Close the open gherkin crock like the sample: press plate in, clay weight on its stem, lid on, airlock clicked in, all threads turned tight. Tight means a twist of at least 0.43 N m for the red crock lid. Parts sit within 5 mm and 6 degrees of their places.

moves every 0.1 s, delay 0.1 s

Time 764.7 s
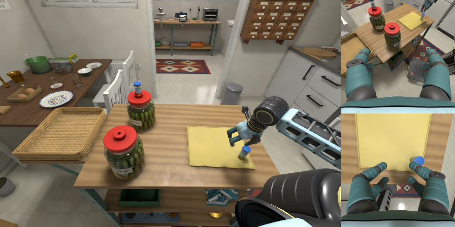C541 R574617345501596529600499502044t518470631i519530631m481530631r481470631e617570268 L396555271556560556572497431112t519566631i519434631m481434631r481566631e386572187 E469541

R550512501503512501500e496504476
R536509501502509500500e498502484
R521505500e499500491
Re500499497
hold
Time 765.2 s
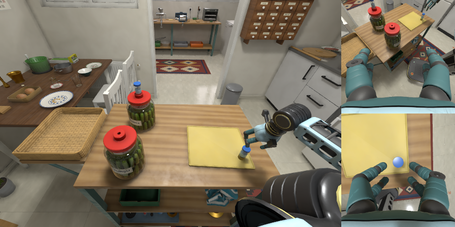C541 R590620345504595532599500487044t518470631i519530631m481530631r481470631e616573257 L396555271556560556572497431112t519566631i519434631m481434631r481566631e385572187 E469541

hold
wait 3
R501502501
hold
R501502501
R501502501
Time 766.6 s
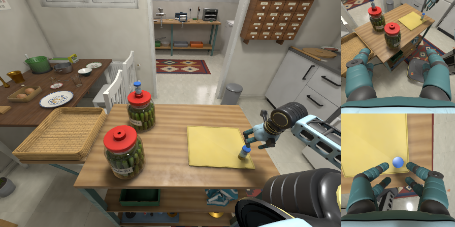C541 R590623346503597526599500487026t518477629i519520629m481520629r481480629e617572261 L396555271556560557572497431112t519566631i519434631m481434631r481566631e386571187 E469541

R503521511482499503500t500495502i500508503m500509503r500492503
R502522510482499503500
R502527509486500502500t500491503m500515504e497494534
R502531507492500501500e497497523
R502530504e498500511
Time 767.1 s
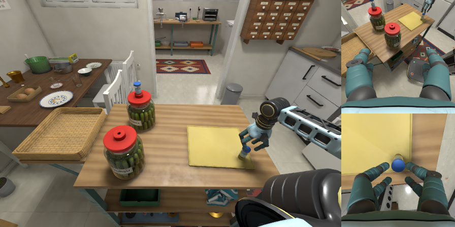C541 R590632350500600502599500488033t518474631i519524631m481524631r481476631e617568277 L396555271556560557572497431112t519566631i519434631m481434631r481566631e386572187 E469541

R502524502499500500500
R502515501r500499500
hold
hold
R501502500
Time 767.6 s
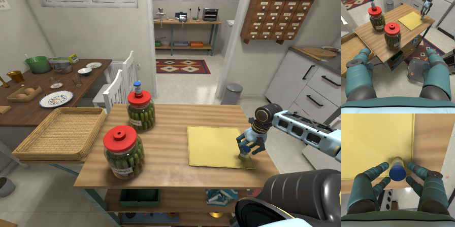C541 R591640350500600500599500488035t518474631i519525631m481526631r481474631e616568282 L396555271556560557572497431112t519566631i519434631m481434631r481566631e386571187 E469541

hold
Rt500505500i500495500m500495500r500505500
R501502500
R500502500t500505500i500494500
Rt500505500i500494500m500495500r500505500
Rt500505500i500495500m500495500r500505500
Rt500505500i500494500r500505500
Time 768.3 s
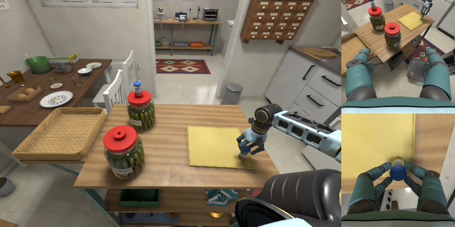C541 R590640350500600500599500487022t518481631i519519631m481520631r481480631e616568281 L396555271556560557572497431112t519566631i519434631m481434631r481566631e386571187 E469541

Rt500505500i500494500m500495500r500505500
Rt500501500i500499500m500495500r500505500
Rt500504498i500493497m500494498r500505498
R502502500t500510496i500484493m500486494r500514494
Rt500512495i500481492m500483493r500517493
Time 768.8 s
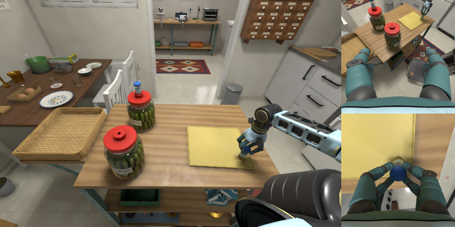C541 R590640350500600500599500488016t518484631i519516631m481516631r481484631e616568282 L396555271556560557572497431112t519566631i519434631m481434631r481566631e386571187 E469541

Rr500516493
Ri500484493m500485494
hold
Ri500484493
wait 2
R501497500
R501491500
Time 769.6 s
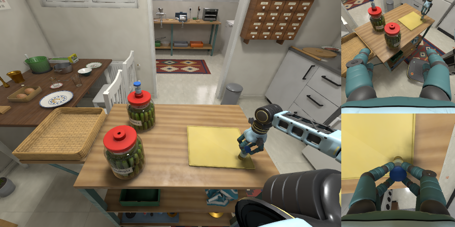C541 R590640350500600500599500487012t519486630i519514631m481515631r481485630e616568281 L396555271556560557572497431112t519566631i519434631m481434631r481566631e386571187 E469541

R500481500
R496472500
R485465499
R474464498500498501500t500511495i500481491m500483492r500517492e499501503
R470469498502492502500t500513495i500479490m500481491r500520491e499501503
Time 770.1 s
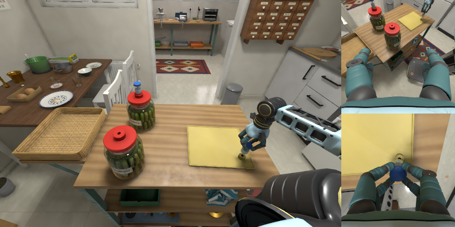C541 R588630350500600500599500487012t519486630i519514631m481515631r481485630e617567280 L396555271556560556572497431112t519566631i519434631m481434631r481566631e385571187 E469541

R469476498504485503500t500514494i500477488m500478489r500522489e499501503
R464480497505480503500i500477489m500479490e499498506
R455479496505479504500e498497512
R447477495505479504500e496494520
R443475495505479505500e495492525
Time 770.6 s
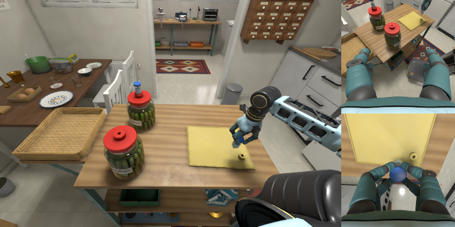C541 R572618349497600505600503508010t520487630i519514630m481514630r481486630e616567281 L396555271556560556572497431112t519566631i519434631m481434631r481566631e386572187 E469541

R442475494505478505500e492488531
R441474494505478505500e490484536
R441474495505479504500e487481541
R441475495505479504500e483477544
R441474495506479505500
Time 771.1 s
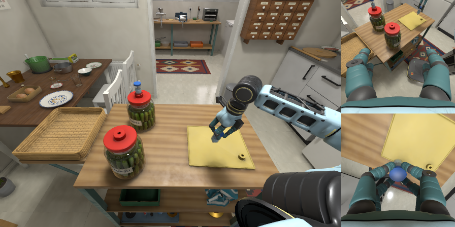C541 R546606347489599511592506540010t520487630i519513630m481514630r481486630e614563292 L396555271556560556572497431112t519566631i519434631m481434631r481566631e386571187 E469541

R441474494505478505500
R441474494505478505500
R441474495505479505500
R441474495506479505500
R441473495506479505500
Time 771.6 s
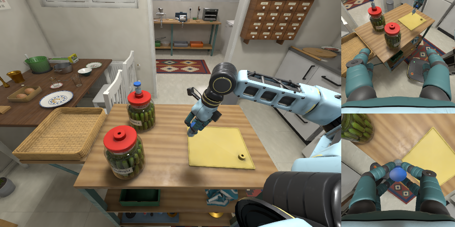C541 R520595344479597514574506567010t520487630i519513630m481514630r481486630e605552309 L396555271556560557572497431112t519566631i519434631m481434631r481566631e386571187 E469541

R441473494506478505500
R442474495505478505500e449462533
R445476495505478505500e449465528
R448478496505479504500e448468524
R448481497504483501500e440470523
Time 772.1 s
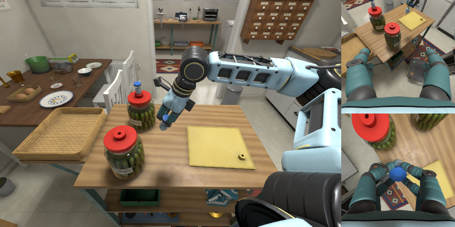C541 R494583342470594513548503588010t520487630i519513630m481514630r481486630e590540321 L396555271556560557572497431112t519566631i519434631m481434631r481566631e386572187 E469541

R446484499501487497500e428469521
R442488501497493490500
R440491502495497485500
R443495501494499481500
R449499500494500481500
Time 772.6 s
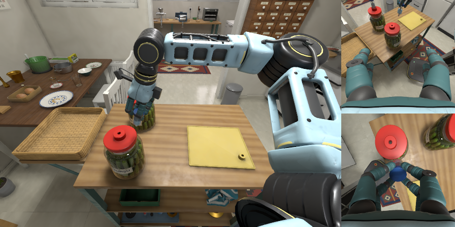C541 R470576342477597507532501595010t520487630i519513630m481514630r481486630e563529329 L396555271556561556572497431112t519566631i519434631m481434631r481566631e386571187 E469541

R459503500495500484500
R468507500496500488500
R479512500498500493500
R487516500
R495518500
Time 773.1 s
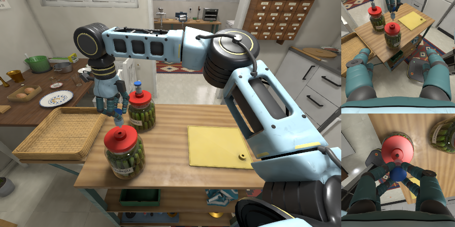C541 R453578342500600499531501595010t520487630i519513630m481514630r481486630e532528327 L397555271556560556572497431112t519566631i519434631m481434631r481566631e387571187 E469541

R499516500t498508497i501485493m501486494r501515493e480504494
R502511500i501485493m501486494r501515493
Ri501484493m501486494r501515493
Rt499508497i501484493m501486494r501516493
hold
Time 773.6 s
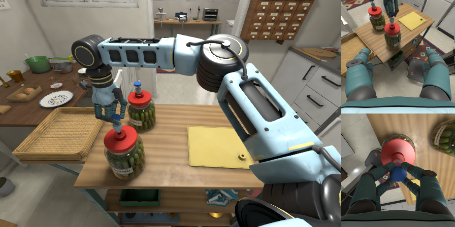C541 R450583342500600499531500595011t519487630i519514630m481515630r481485630e529530327 L397555271556560557572497431112t519566631i519434631m481434631r481566631e386571187 E469541

hold
hold
hold
R504500499
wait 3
R502502499
hold
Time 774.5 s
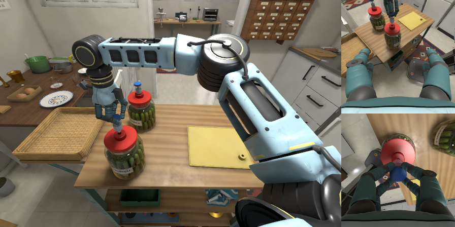C541 R451583342500600499532500595011t519487630i519514630m481515630r481485630e530530327 L396555271556560557572497431112t519566631i519434631m481434631r481566631e386572187 E469541

R502504500
R503505500
R503507500
R503507499
R503506499
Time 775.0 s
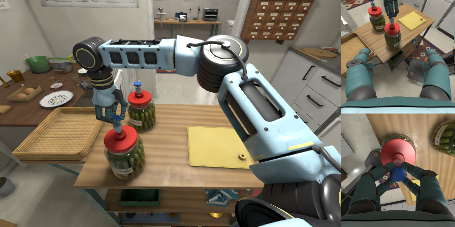C541 R451585342500600499532500595011t519487630i519514630m481515630r481485630e530530327 L396555271556560556572497431112t519566631i519434631m481434631r481566631e386572187 E469541

hold
hold
hold
R503504500
R503506500
R503509500
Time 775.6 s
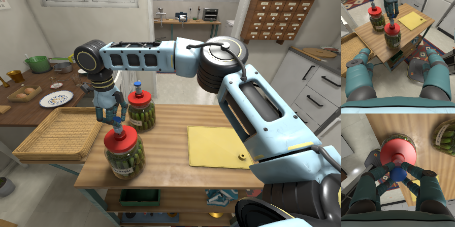C541 R451586342500600500532500595011t519487630i519514630m481515630r481485630e530531327 L396555271556560557572497431112t519566631i519434631m481434631r481566631e386572187 E469541

R503510499t499509497i501483493m501485494r501517493
R503512500t499511495i501481491m501482492r501519491
R503511500t499512495i501479490m501480491r501521490
R503512500t499513494i501478489m501479490r501522489
R503514500i501478489m501479490r501522489
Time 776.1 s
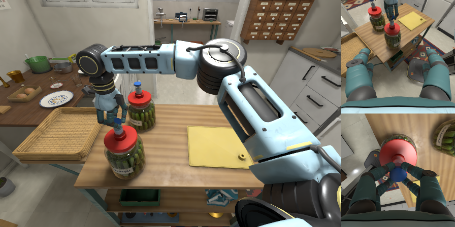C541 R450589342500600500532500595010t519487630i519513630m481515630r481486630e530532328 L396555271556560557572497431112t519566631i519434631m481434631r481566631e386572187 E469541

Ri501478490m501479491r501521490
hold
hold
hold
hold
R504507500
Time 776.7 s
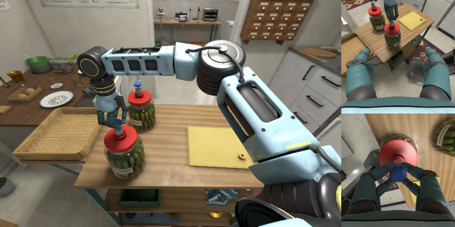C541 R450590342500600500532500595010t519487629i519513630m481514630r481486630e530533328 L396555271556560557572497431112t519566631i519434631m481434631r481566631e386572188 E469541

R503504500
R503501500
R503499499
R504499499
R504499499
Rt499508497i500485493m500486494r500514494
Rt499510497i500482492m500483493r500517493
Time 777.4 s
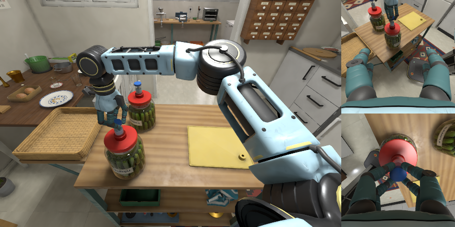C541 R451589342500600500532500595010t519487629i519513630m481514630r481486630e530532328 L397555271556560556572497431112t519566631i519434631m481434631r481566631e387571187 E469541

Rt499511495i500480490m500481491r500519491
Rt500510496i500484493m500485493r500516493
R503500499500501500500t500503499i500494498m500495498r500506498
Rt500499500i500501500m500501500r500499500
Rt499497500i500503500m500503500r500497500
R503499499t499495500i500505500m500505500r500495500
R504490499t499481501i500519500m500518500r500482500
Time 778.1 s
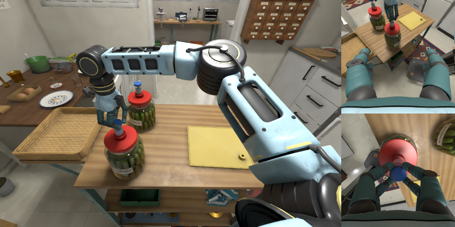C541 R451589342500600500532500595015t519484630i519516631m481517631r481483631e530532328 L397555271556560556572497431112t519566631i519434631m481434631r481566631e387571187 E469541

R506479499t499478501i500523500m500520500r500478500
R513472497500500501500t500485500i500516499m500513500r500486500e494485492
R520471494501500502500t500496500i500506500m500505500r500495500
R528475491503500507500i500499500
R533480490504500513500
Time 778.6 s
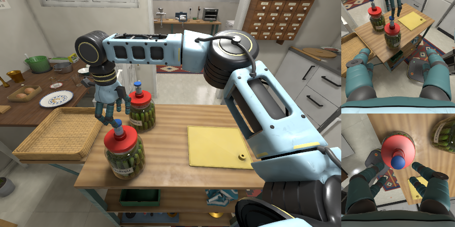C541 R456579340497600501532500595054t519465631i519535631m481534631r481465631e538527328 L397555271556560556572497431112t519566631i519434631m481434631r481566631e387572187 E469541

R540484488505500517500i500499500
R544487486505500518500
R546489486505500517500
R543490486505500516500
R537493488504500513500e540504491
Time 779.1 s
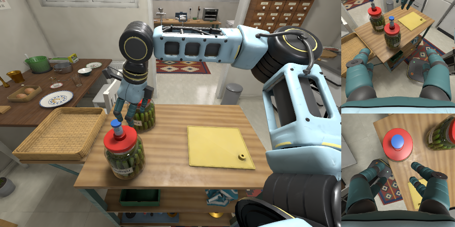C541 R470573335474596509532500595052t519466631i519534631m481534631r481466631e562527328 L396555271556560556572497431112t519566631i519434631m481434631r481566631e386572187 E469541

R529495490503500510500
R519497494501500506500
hold
hold
hold
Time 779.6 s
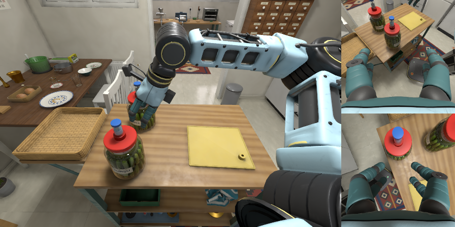C541 R479570332463592512532500595052t519466631i519534631m481534631r481466631e579531324 L396555271556560556572497431112t519566631i519434631m481434631r481566631e386571187 E469541

hold
hold
hold
hold
hold
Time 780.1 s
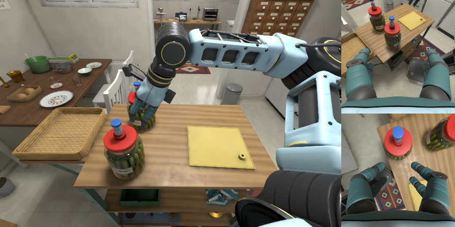C541 R479570332463592512532501595052t519466631i519534631m481534631r481466631e579531324 L396555271556560557572497431112t519566631i519434631m481434631r481566631e386571187 E469541

hold
hold
hold
hold
hold
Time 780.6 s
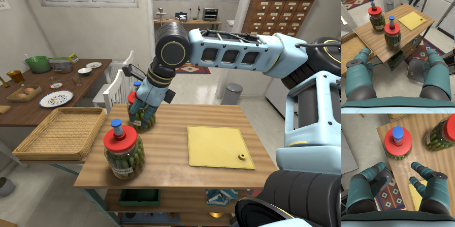C541 R479570332463592512532501595052t519466631i519534631m481534631r481466631e579531324 L396555271556560557572497431112t519566631i519434631m481434631r481566631e386571187 E469541

hold
hold
hold
hold
hold
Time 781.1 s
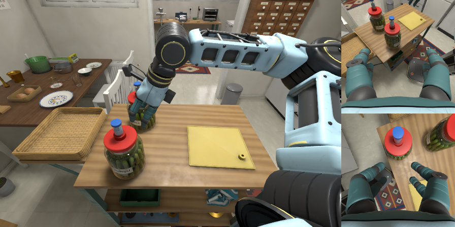C541 R479570332463592512532501595052t519466631i519534631m481534631r481466631e579531324 L396555271556560557572497431112t519566631i519434631m481434631r481566631e386571187 E469541

done
